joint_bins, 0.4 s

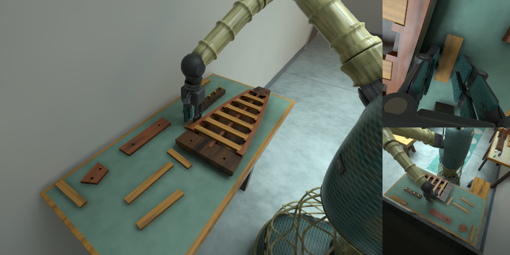R joints 131 36 39 113 -66 -58 -16, 683 -186 32, 0 0 -100, 95 -32 0, 32. Torso joints 474. Base. Camera 492 467 587, 22 -71 -67, -96 -29 0

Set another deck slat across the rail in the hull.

127 127 127 128 127 130 128 74 128 128 128 128
